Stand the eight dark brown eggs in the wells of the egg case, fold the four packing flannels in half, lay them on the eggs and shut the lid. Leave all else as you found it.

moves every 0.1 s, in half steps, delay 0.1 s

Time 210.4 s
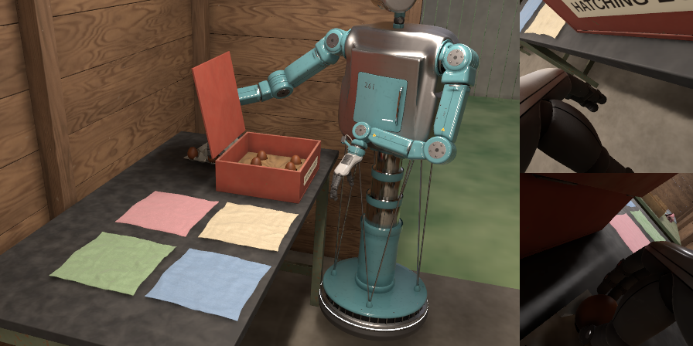C524 R458698747498599483492483402041t515518625i521573626m504575626e524637791 L580710692507599508567490573096t515512623i521394624m504394625e654661665

Rt500501499i500497499m500498499
Rt500504499i500493499m500496499
Rt500508498i500491498m500495498
Rt501511498i500491498
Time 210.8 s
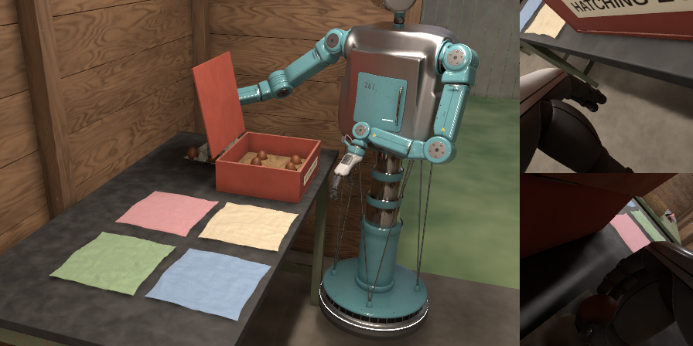C524 R458698747498599483492483402039t515519624i521572625m504574625e524637791 L580710692507599508567490573096t515512623i521394624m504394625e654661665

hold
Rm501497500
R500494500
R500484500
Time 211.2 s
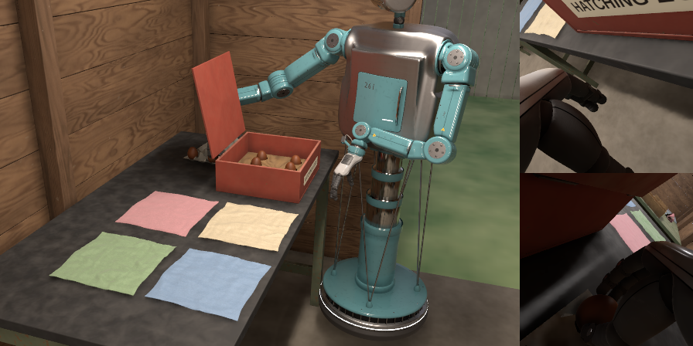C524 R458698747498599483492483402037t515520624i521571625m504573625e524637791 L580710692507599508567490573096t515512623i521394624m504394625e654661665

R496470499
R494460501
R493458515
R495464532e498480530
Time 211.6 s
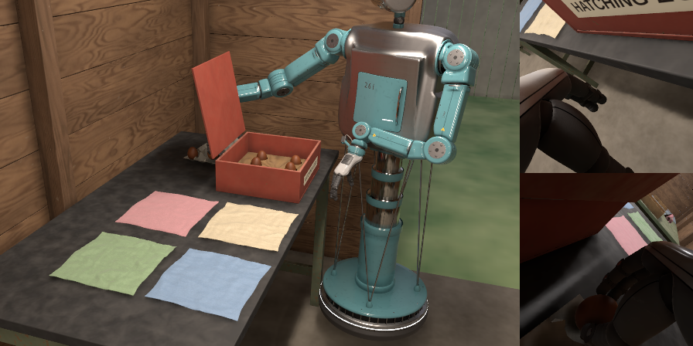C524 R457692747498599483492483402037t515520624i521571625m504573625e524636794 L580710692507599508567490573096t515512623i521394624m504394625e654661665

R505476554498498500500
R514488572
R519496584
R522498588
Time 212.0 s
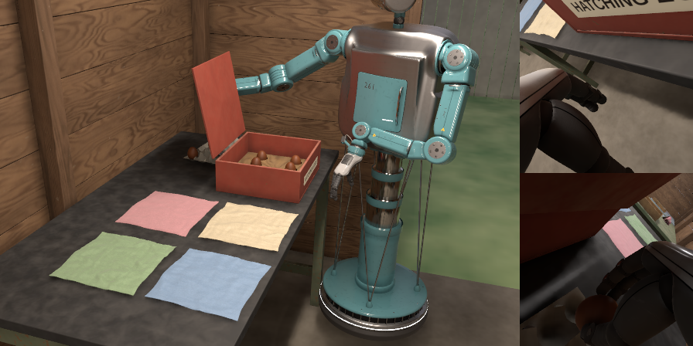C524 R458687758499598482493482402037t515520624i521571625m504573625e526632801 L580710692507599508567490573096t515512623i521394624m504394625e654661665

R526496589500502500500
R531494586500504500500
R539490580502508498500
R548488573502512498500
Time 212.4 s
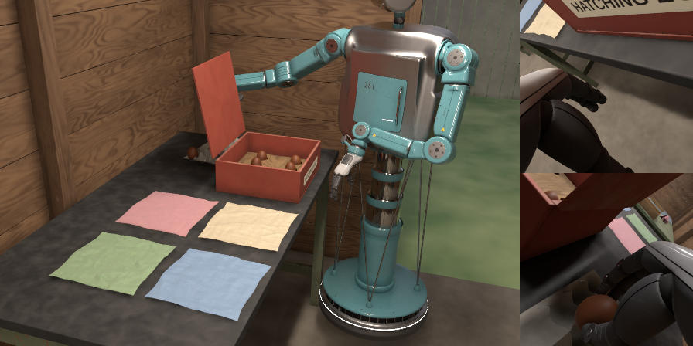C524 R464686777498598482491482402037t515520624i521571625m504573625e532631812 L580710692507599508567490573096t515512623i521394624m504394625e654661665

R556486567500514500500
R560484557500516500500
R566478534504514499500
R571472511507512497500
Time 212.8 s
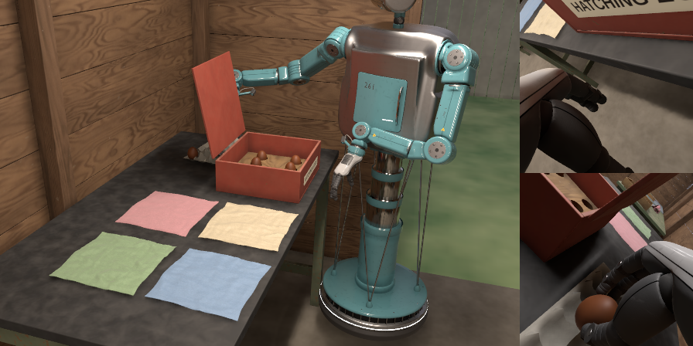C524 R475683791496598483481482403037t515520624i521571625m504573625e547631824 L580710692507599508567490573096t515512623i521394624m504394625e654661665

R576468489507512497500e582494536
R577464473507510497500
R579464465507510495500
R576464461507510495500
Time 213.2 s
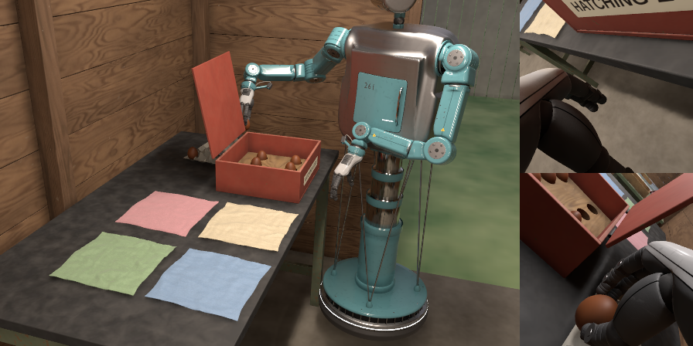C524 R491676791496599489472488405037t515520624i521571625m504573625e566630831 L580710692507599508567490573096t515512623i521394624m504394625e654661665

R566468450505508497500
R555470440502506498500
R544476427500506498500
R533480419500508500500
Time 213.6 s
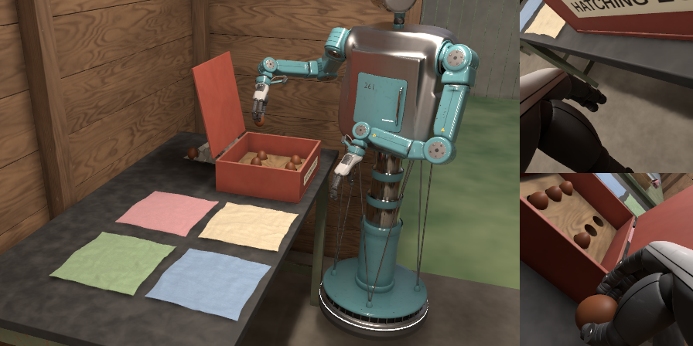C524 R505669781497600494465493406037t515520624i521571625m504573625e577629834 L580710692507599508567490573096t515512623i521394624m504394625e654661665

R520484414500512500500
R510488412498516500500
R498492412498522500500
R490496410498528500500
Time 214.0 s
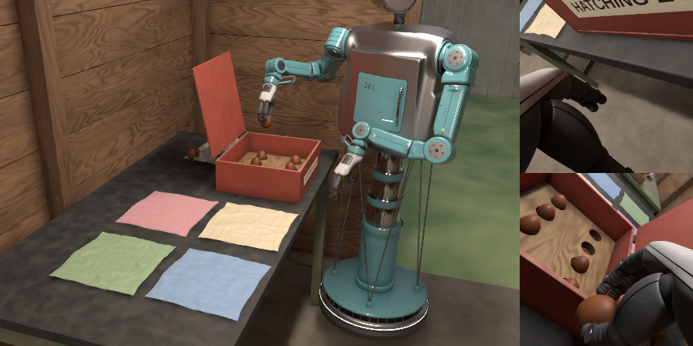C524 R510665763497600494457493410037t515520624i521571625m504573625e575631832 L580710692507599508567490573096t515512623i521394624m504394625e654661665

R486500411498530500500
R483502413500530500500e438546446
R482506421500532500500
R482508429500534500500
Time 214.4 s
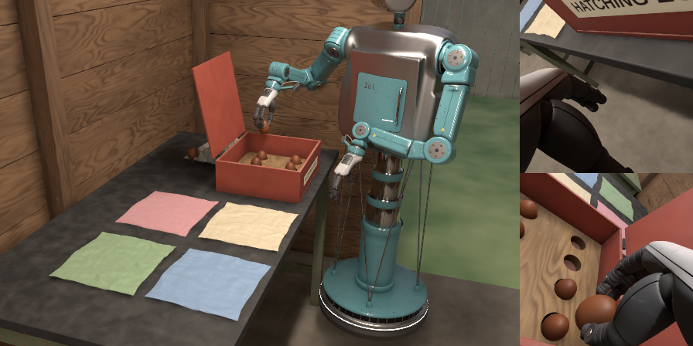C524 R508665744496600495440494421037t515520624i521571625m504573625e562639824 L580710692507599507567490573096t515512623i521394624m504394625e654661665

R481512437500536500500
R480514439498536502500t502511498
R482516439498536502500
R482516441500536500500
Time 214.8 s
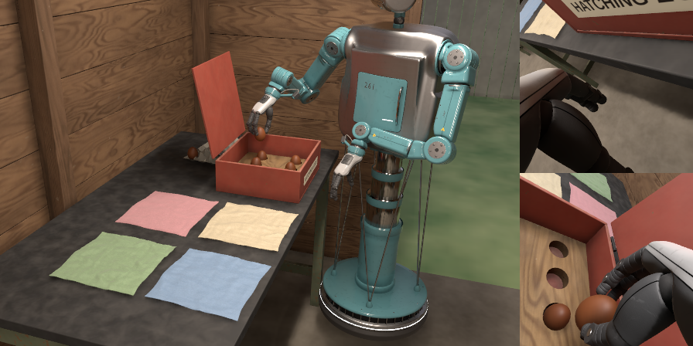C524 R504668729495600496421493439037t515520624i521571625m504573625e553649808 L580710692507599508567490573096t515512623i521394624m504394625e654661665

R478520440500534500500
R476526440500534500500
R473538441500532500500
R475548446500528502500
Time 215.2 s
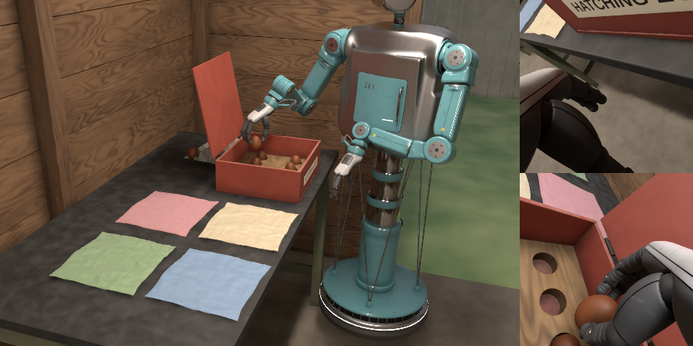C524 R499673716494600497408494462037t516520624i521571625m504573625e550656789 L580710692507599508567490573096t515512623i521394624m504394625e654661665

R480552459500522502500
R485552472500514502500
R493540486
R498526498
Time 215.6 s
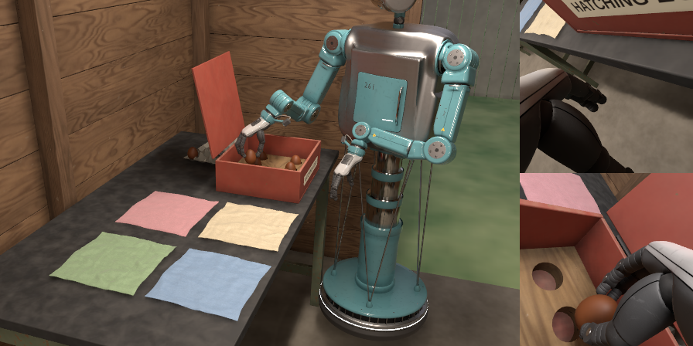C524 R495683707493600499403493478037t516520624i521571625m504573625e551660776 L580710692507599508567490573096t515512623i521394624m504394625e654661665

R500512502
hold
R500500500
hold
R500500500
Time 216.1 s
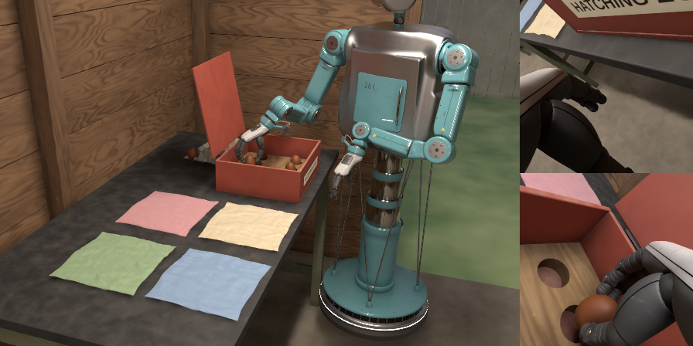C524 R494687707493600499403493478037t516520624i521571625m504573625e553660777 L580710692507599508567490573096t515512623i521394624m504394625e654661665

R500504500
R500508500
R500516500500502498500
R500522498
R500524498
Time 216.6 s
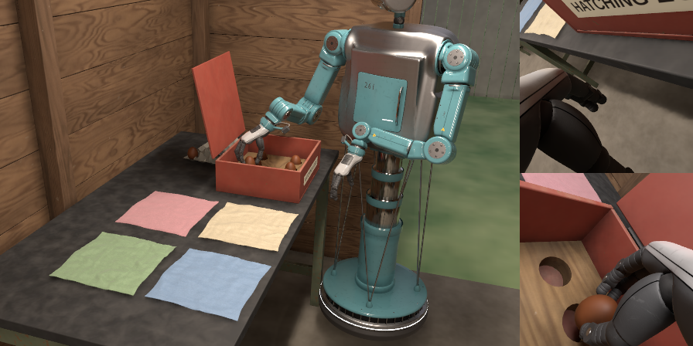C524 R494689707493600499403493478037t516520624i521571625m504573625e553660777 L580710692507599508567490573096t515512623i521394624m504394625e654661665

R500522500
R500520500
R500518500
R502514500
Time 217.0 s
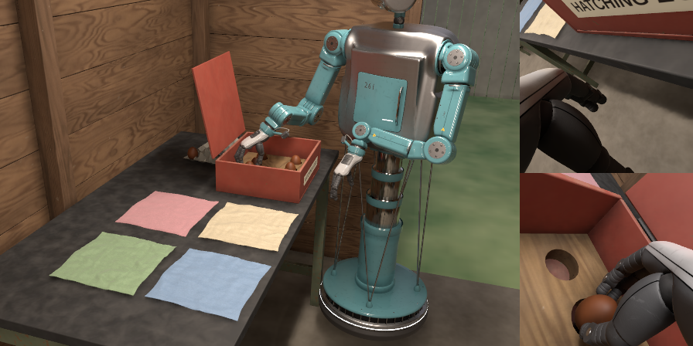C524 R494694706494600499402494479037t516520624i521571625m504573625e554661777 L580710692507599508567490573096t515512623i521394624m504394625e654661665

R502508500t500511498m500496499
hold
hold
Rt500508499i500495499m500497499
Rt500503500i500498500m500499500
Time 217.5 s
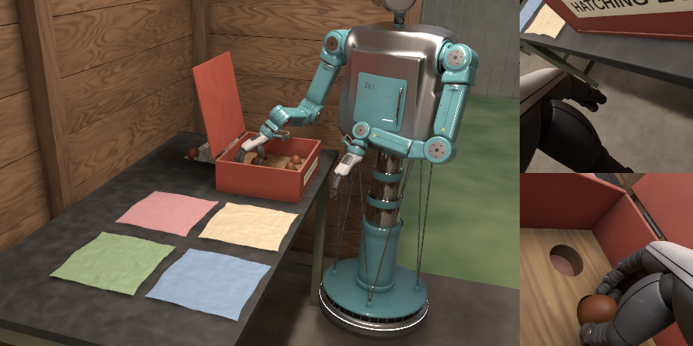C524 R494696706494600499402494479037t516520624i521571625m504573625e555661777 L580710692507599508567490573096t515512623i521394624m504394625e654661665

Rt500499500i500501500m500501500
Rt500499500i500501500m500502500
Rt500498500i500502500m500502500
Rt500498500i500502500m500503500
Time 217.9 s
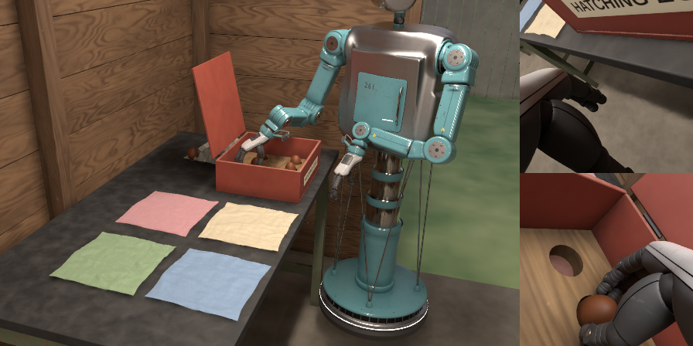C524 R494696706494600499402494479040t516519624i522572625m504574626e555661777 L580710692507599508567490573096t515512623i521394624m504394625e654661665

Rt500494500i500507500m500505500
Rt500488500i500510500m500509500
Rt499488500
Rt499489500i499505500
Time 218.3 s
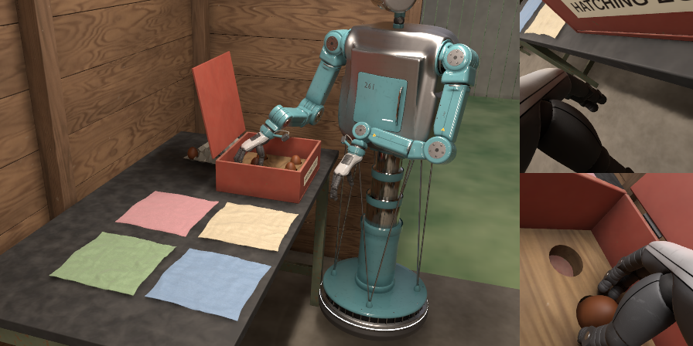C524 R494696706494600499402494479050t516514624i522579625m504580626e555661777 L580710692507599508567490573096t515512623i521394624m504394625e654661665

Rt499493499
hold
Rt500499500i500501500
Rt500503501
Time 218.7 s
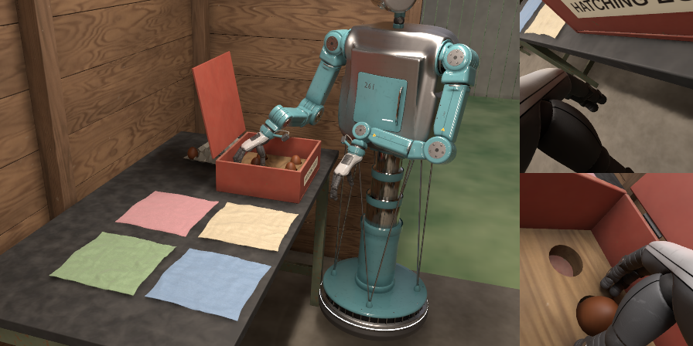C524 R494696706494600499402494479065t515504624i521584625m504584626e555661777 L580710692507599508567490573096t515512623i521394624m504394625e654661665

Rt500505501
Rt500506500
R498502500
R498500500i500502500m500502500
R500492500
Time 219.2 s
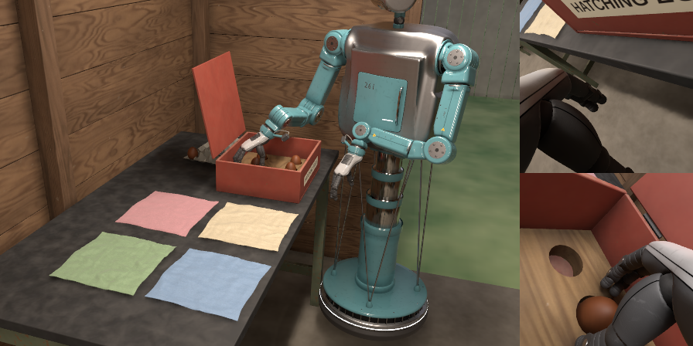C524 R494696706494600499402494479061t515508624i521584625m504584626e555661777 L580710692507599508567490573096t515512623i521394624m504394625e654661665

R500480502i500501500
R500462502t500499500
R501448504500498502500
R507438514500492502500e481492521
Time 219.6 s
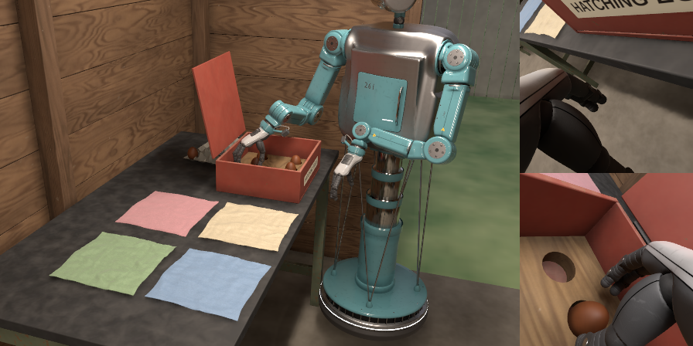C524 R494690707493600499403493479062t515509624i521586625m504586626e554661777 L580710692507599508567490573096t515512623i521394624m504394625e654661665

R515434528500486500500
R520436541500480500500
R523442548500474500500
R524456552500470498500
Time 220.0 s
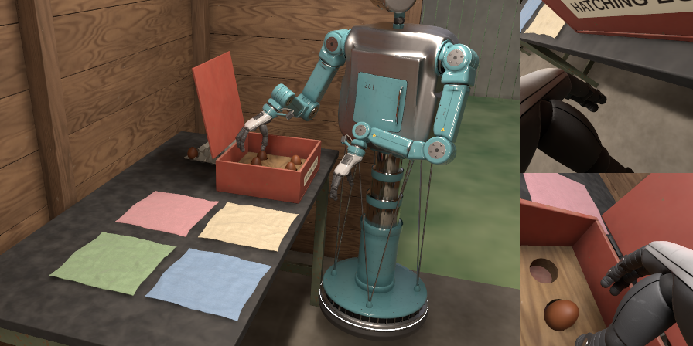C524 R498676713493600497406492467063t515508624i521586625m504586626e551658784 L580710692507599508567490573096t515512623i521394624m504394625e654661665

R523472556500470498500
R521484557500468500500
R519490557500466500500
R519494557500466500500
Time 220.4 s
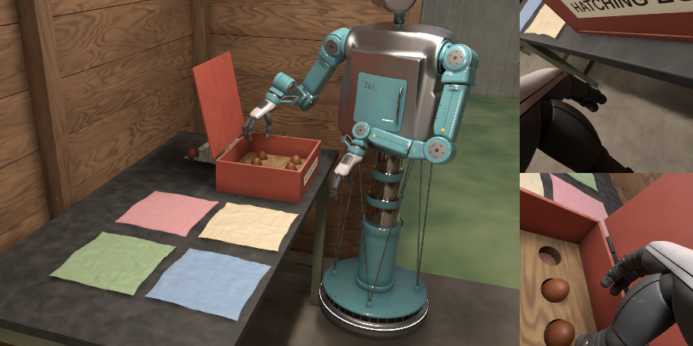C524 R502670725494600496416492446063t515508624i521586625m504586626e551653801 L580710692507599508567490573096t515512623i521394624m504394625e654661665

R518494559502466500500
R518494561502468498500
R517496565500468498500
R516498571498468500500
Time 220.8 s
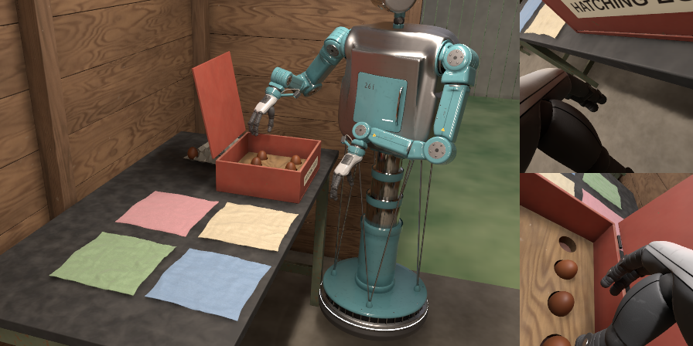C524 R506669738495600495432493427063t515508624i521586625m504586626e556642819 L580710692507599508567490573096t515512623i521394624m504394625e654661665

R516498579500470500500
R517500583500472500500
R515502587500472500500e562462533
R506502587502474500500e559492510
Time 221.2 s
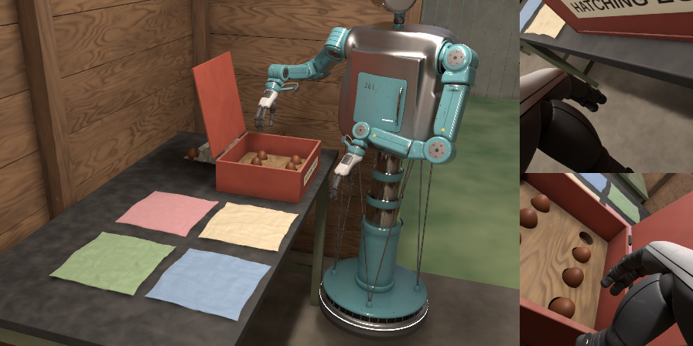C524 R510669755496600493450492414063t515508624i521586625m504586626e568629833 L580710692507599508567490573096t515512623i521394624m504394625e654661665

R499502585502478498500e546510497
R489506583500484498500e529510496
R477508583500490500500e515520489
R466510577500492500500e498518489
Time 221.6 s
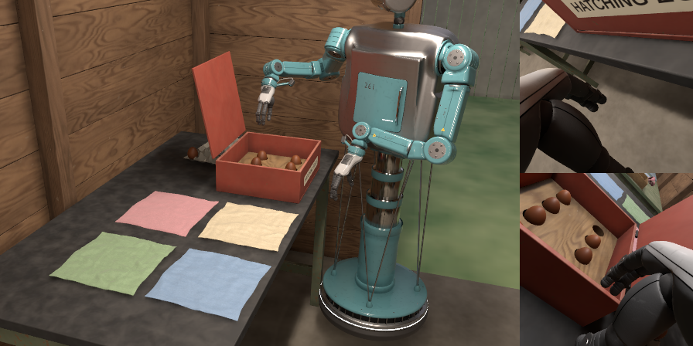C524 R508669774497600493463492407063t515508624i521586625m504586626e578629834 L580710692507599508567490573096t515512623i521394624m504394625e654661665

R462512566
R473508539500498500500
hold
hold
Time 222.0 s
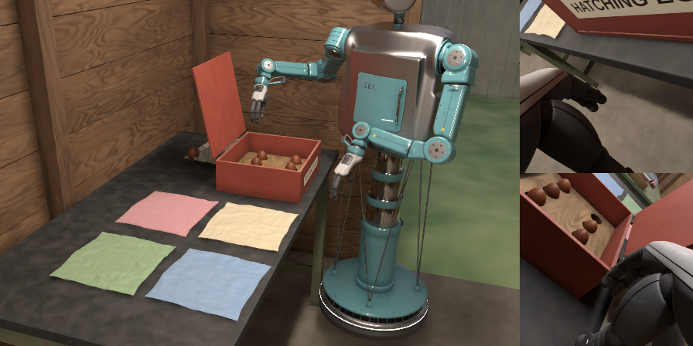C524 R502671785497600492466491407063t515508624i521586625m504586626e576631832 L580710692507599508567490573096t515512623i521394624m504394625e654661665

hold
hold
hold
R470512516498500502500
R440524532495502503500
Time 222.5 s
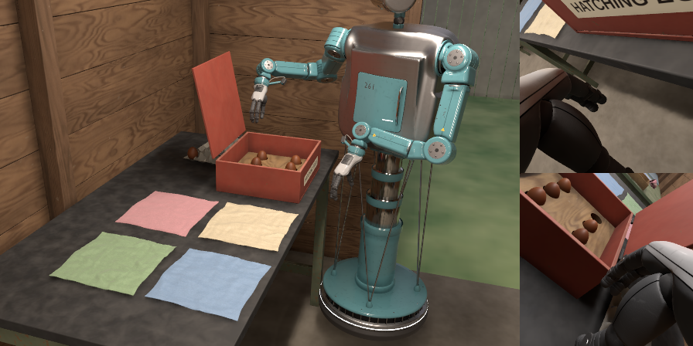C524 R502671785497600492466492406063t515508624i521586625m504586626e576631832 L580710692507599508567490573096t515512623i521394624m504394625e654661665

R425530535493504503500
R422530533491504502500
R422530529491504504500
R423530527493504505500
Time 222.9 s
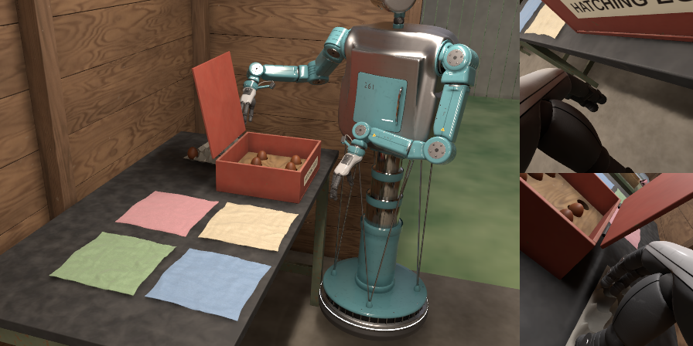C524 R488677792496599487464486408063t515508624i521586625m504586626e565633830 L580710692507599508567490573096t515512623i521394624m504394625e654661665

R423526517495506503500
R424522501497506504500
R424518480500508502500
R426514464500510502500
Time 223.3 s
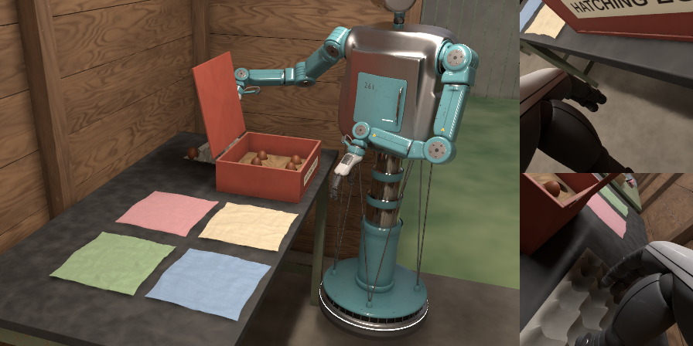C524 R471682795493598482461481410063t515508624i521586625m504586626e551633824 L580710692507599508567490573096t515512623i521394624m504394625e654661665

R425512456500512502500
R428510452500512500500
R431508447502510500500
R437506440502510502500
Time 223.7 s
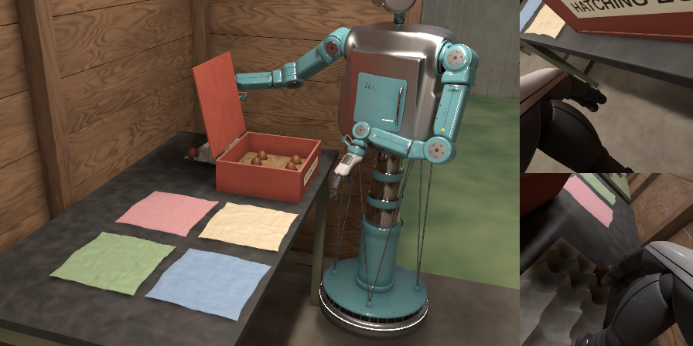C524 R455685786492598482455480413063t515508624i521586625m504586626e537633815 L580710692507599507567490573096t515512623i521394624m504394625e654661665

R449506432500510502500
R456504427500510500500
R461504422500510500500
R465502421500510502500
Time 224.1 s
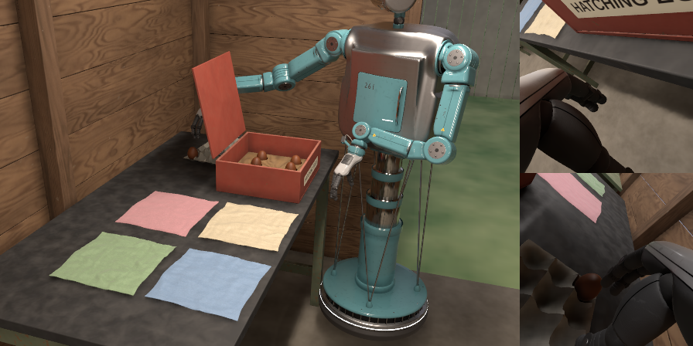C524 R443687771490598484448481416063t515508624i521586625m504586626e527633804 L580710692507599507567490573096t515512623i521394624m504394625e654661665

R473510433500510502500
R480516451
R488526471500504500500
R494534489
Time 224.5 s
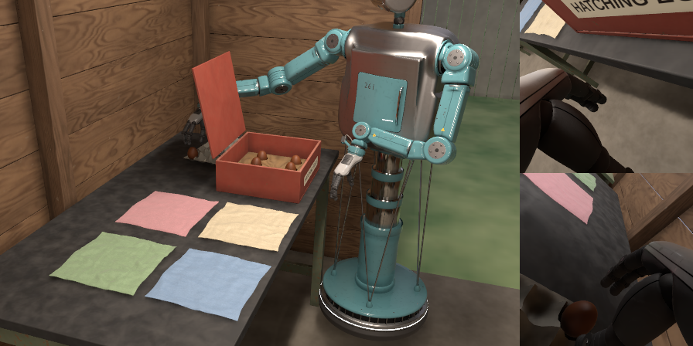C524 R437689757489598484443481420063t515508624i521586625m504586626e523634794 L580710692507599508567490573096t515512623i521394624m504394625e654661665

R498534498
R500532500
R500524500
R500516498
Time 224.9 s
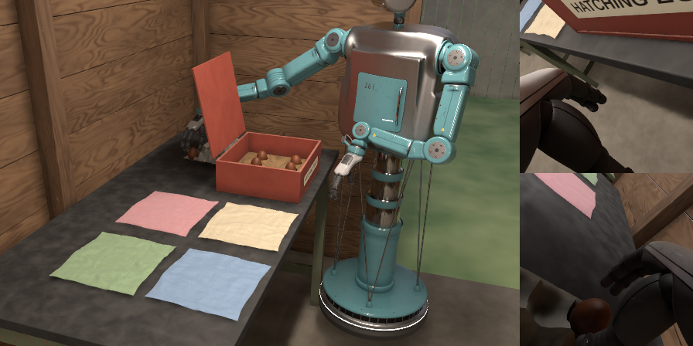C524 R436696756489598484443481420063t515508624i521586625m504586626e521634789 L580710692507599508567490573096t515512623i521394624m504394625e654661665

R500508500
hold
hold
Rt500503500i500498500m500497500
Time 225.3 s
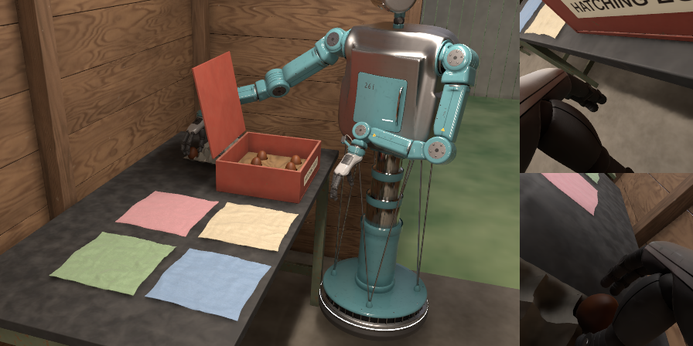C524 R436698756489598484443481420063t515508624i521586625m504586626e521634787 L580710692507599508567490573096t515512623i521394624m504394625e654661665

Rt500506500i500495500m500495500
Rm500495500
Rt500505500i500495500m500495500
Rt500504500i500495500m500495500
Rt500504500i500495500m500495500
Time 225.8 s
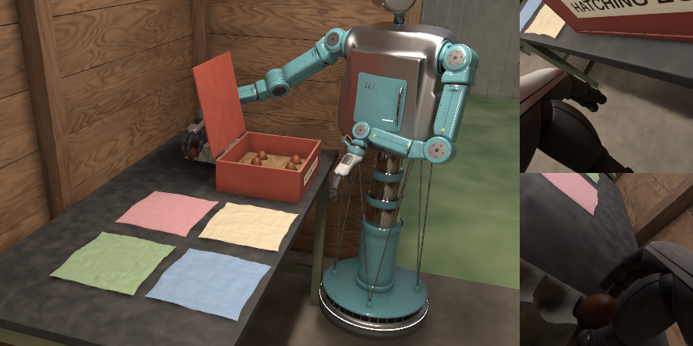C524 R436698756489598484443481420052t515514624i521581625m504581626e521634787 L580710692507599508567490573096t515512623i521394624m504394625e654661665

Ri500495500m500494500
Rt500504500i500495500m500494500
Ri500495500m500494500
Rt500504500i500495500m500499500
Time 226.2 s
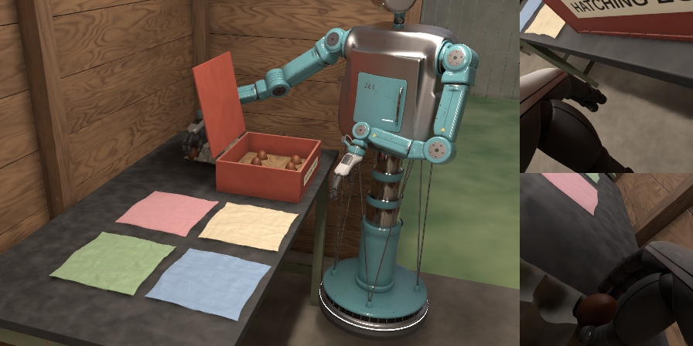C524 R436698756489598484443481420042t515518624i521575626m504574626e521634787 L580710692507599508567490573096t515512623i521394624m504394625e654661665

Rt500499500i500497500
Rt500503500m500498499
Rt501507499i500496499m500495499
Rm500496499
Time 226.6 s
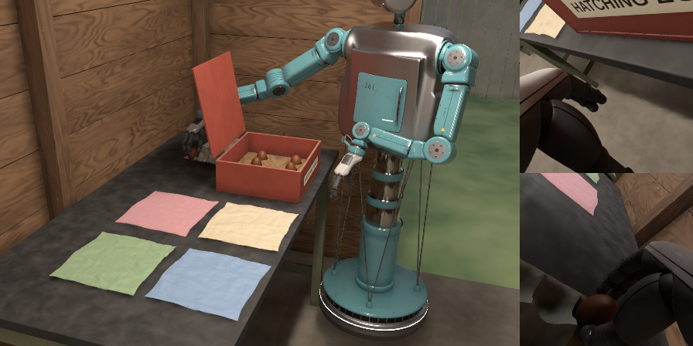C524 R436698756488598484443481420040t515518624i521572626m504574626e521634787 L580710692507599508567490573096t515512623i521394624m504394625e654661665

Rt500508499i500495499m500495499
Ri500495499
hold
hold
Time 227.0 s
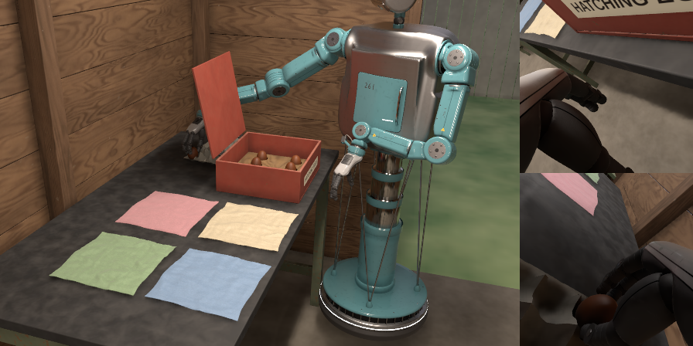C524 R436698756488598484443481420038t515519624i521572625m504572626e521634787 L580710692507599508567490573096t515512623i521394624m504394625e654661665

R500494500
R500484500
R500468502
R501460504
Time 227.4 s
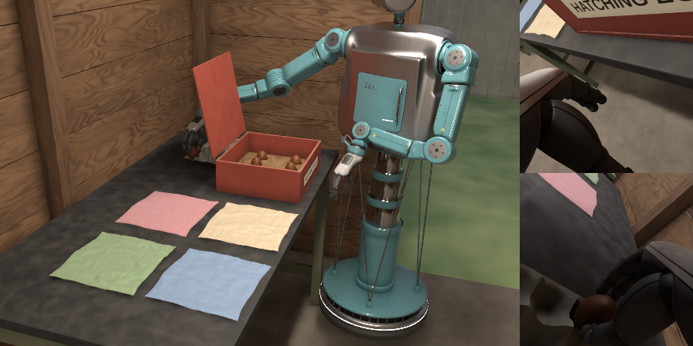C524 R436695756489598485443481420038t515519625i521571625m504572626e521635788 L580710692507599508567490573096t515512623i521394624m504394625e654661665

R507458514498498498500
R515464528498496498500t501510498i500495499e511488543
R522476550500492500500t501511498i499494499e518488551
R531488568500490500500t501512498m500495499
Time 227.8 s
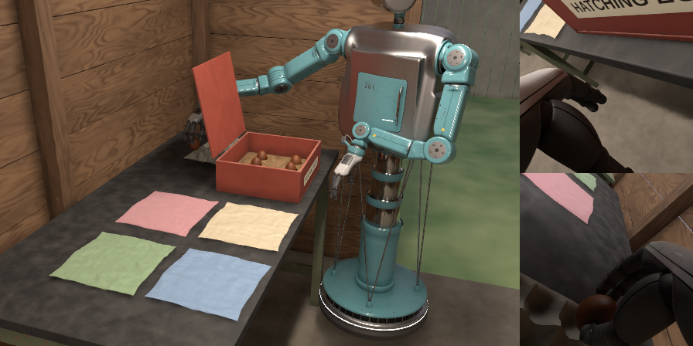C524 R438687760490598484444481419037t515519624i521571625m504572626e523633796 L580710692507599508567490573096t515512623i521394624m504394625e654661665

R535494579500490500500t500511498
R539496580500490500500
R546494575500490500500
R555494569500490500500
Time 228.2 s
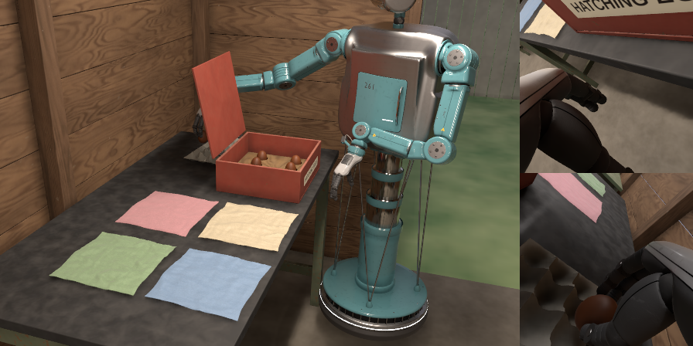C524 R446686777490598483450481415037t515519624i521571625m504572626e529632807 L580710692507599508567490573096t515512623i521394624m504394625e654661665

R565492559500490500500
R573490552500488498500
R575488550500488498500
R574488546500490498500
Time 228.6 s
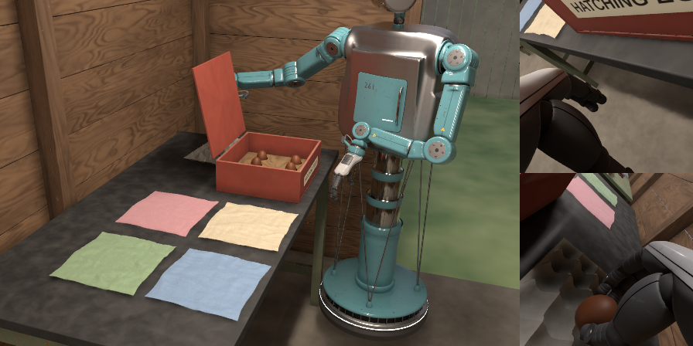C524 R461684789492598483457481412037t515519624i521571625m504572626e540632818 L580710692507599508567490573096t515512623i521394624m504394625e654661665

R575486532500492498500
R577480514502492498500
R579476494507494497500e568492535
R580472480507494495500
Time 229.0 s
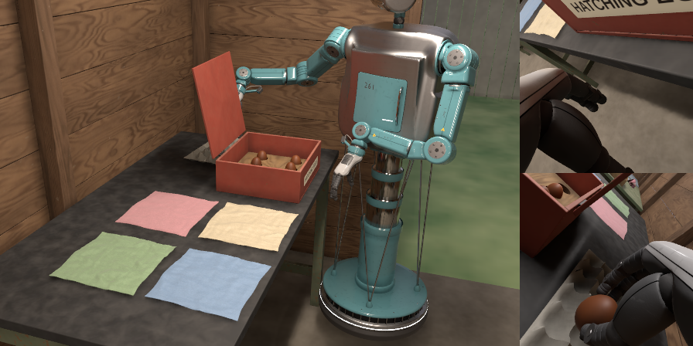C524 R477680795493598484463483409037t515519624i521571625m504572626e555633826 L580710692507599508567490573096t515512623i521394624m504394625e654661665

R579470472507496495500
R578468467507496495500
R577468465507496495500
R574470460507496497500
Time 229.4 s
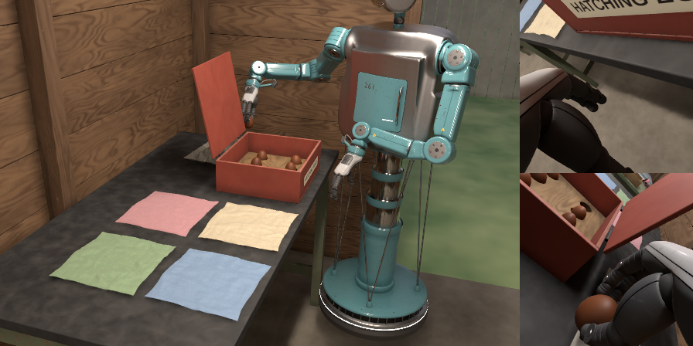C524 R494673789496599490465490407037t515519624i521571625m504572626e569631832 L580710692507599508567490573096t515512623i521394624m504394625e654661665

R562472450505500497500
R549476443
R529486459
hold
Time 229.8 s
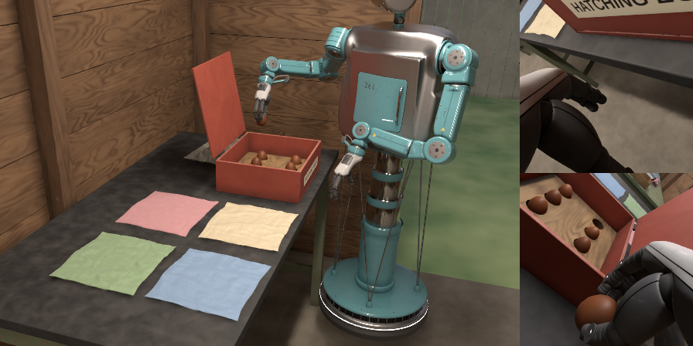C524 R507668779498600494465493407037t515519624i521571625m504572626e578629833 L580710692507599508567490573096t515512623i521394624m504394625e654661665

hold
hold
hold
R511490466500504500500
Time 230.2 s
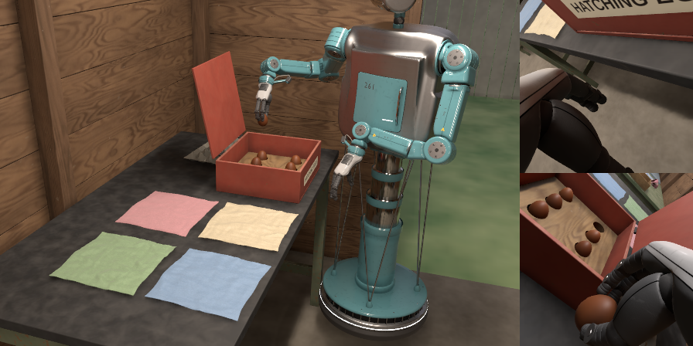C524 R507668778498600493465493407037t515519624i521571625m504572626e578629833 L580710692507599508567490573096t515512623i521394624m504394625e654661665

R521484431500508500500
R518484414500514500500
R508488412500518500500
R496494411500524500500t499511498
